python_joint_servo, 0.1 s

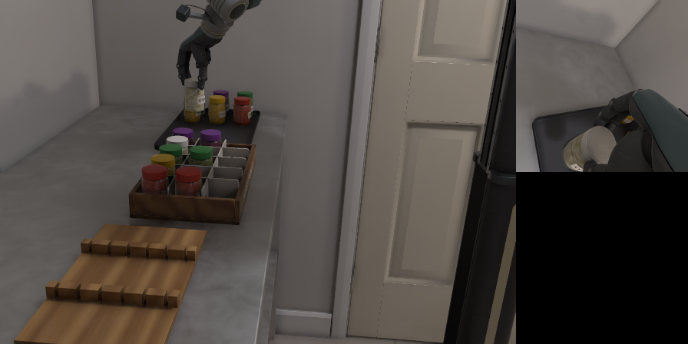R joints 61 54 -84 100 31 -81 101, 560 -282 171, 1 -1 -100, 70 -71 1, 39, tips 15 19 124, 24 73 126, 7 74 126, -10 42 56, -22 42 51. Torso joints 872. Base. Camera 316 1021 446, 6 -93 -36, -100 -8 3
arm.servo_j([1.065, 0.944, -1.464, 1.752, 0.549, -1.410, 1.768])
arm.gripper.move(0.039)
arm.move_thumb(0.015, 0.019, 0.124)
arm.move_index(0.024, 0.073, 0.126)
arm.move_middle(0.007, 0.074, 0.126)
arm.move_ring(-0.010, 0.042, 0.056)
arm.move_little(-0.022, 0.042, 0.051)
torso.move(0.872)
base.move(0.000, 0.000, 0.000)

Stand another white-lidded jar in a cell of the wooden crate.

arm.servo_j([1.055, 0.866, -1.472, 1.816, 0.528, -1.525, 1.849])
arm.gripper.move(0.025)
arm.move_thumb(0.015, 0.034, 0.121)
arm.move_index(0.023, 0.066, 0.123)
arm.move_middle(0.006, 0.065, 0.123)
torso.move(0.873)
